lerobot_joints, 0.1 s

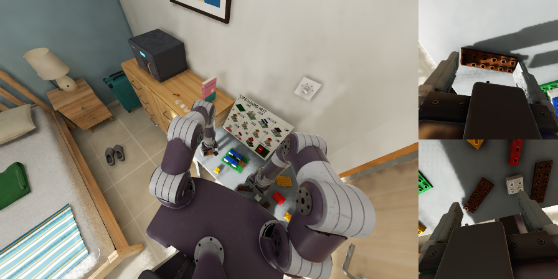R joints -15 30 65 89 -2 -4 43, 301 -122 85, -1 0 -100, -45 -89 0, 94. L joints 7 60 40 72 -1 8 37, 423 232 24, 0 0 -100, 68 -74 0, 94. Torso joints 810. Base. Camera 5 31 932, 48 23 -85, 43 -90 0
{"right_j1.pos": -15.4, "right_j2.pos": 30.4, "right_j3.pos": 64.8, "right_j4.pos": 89.1, "right_j5.pos": -1.5, "right_j6.pos": -3.9, "right_j7.pos": 43.4, "right_grip.pos": 100, "left_j1.pos": 6.6, "left_j2.pos": 60.1, "left_j3.pos": 39.7, "left_j4.pos": 71.7, "left_j5.pos": -1.5, "left_j6.pos": 8.2, "left_j7.pos": 37.5, "left_grip.pos": 100, "t1.pos": 809.9, "forward.pos": 0.0, "left.pos": 0.0, "turn_left.pos": 0.0}

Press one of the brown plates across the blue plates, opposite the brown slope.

{"right_j1.pos": -15.4, "right_j2.pos": 30.4, "right_j3.pos": 64.8, "right_j4.pos": 89.1, "right_j5.pos": -1.5, "right_j6.pos": -3.9, "right_j7.pos": 43.4, "right_grip.pos": 100, "left_j1.pos": 6.7, "left_j2.pos": 61.1, "left_j3.pos": 39.5, "left_j4.pos": 70.8, "left_j5.pos": -1.6, "left_j6.pos": 7.9, "left_j7.pos": 37.6, "left_grip.pos": 100, "t1.pos": 810.0, "forward.pos": -0.1, "left.pos": 0.0, "turn_left.pos": 0.0}
